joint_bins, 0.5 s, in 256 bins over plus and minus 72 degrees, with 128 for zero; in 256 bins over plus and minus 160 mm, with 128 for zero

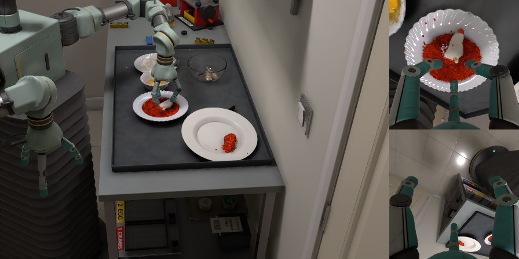R joints 113 61 -93 113 -117 127 68, 417 -321 229, 0 0 -100, -50 86 0, 142, tips 0 -82 147, 71 41 147, -71 41 147. L joints 94 74 -98 124 -119 99 45, 369 348 67, -2 -8 -100, 90 43 -5, 52, tips 0 35 146, 30 -17 146, -28 -16 146. Torso joints 379. Base. Camera 1189 -1067 1108, -35 73 -59, 89 46 3

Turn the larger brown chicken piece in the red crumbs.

128 128 128 128 128 128 128 255 128 128 128 128 128 128 128 128 128 122 130 126 118 135 120 103 88 128 127 128 126 129 128 129 129 128 128 128 128 128
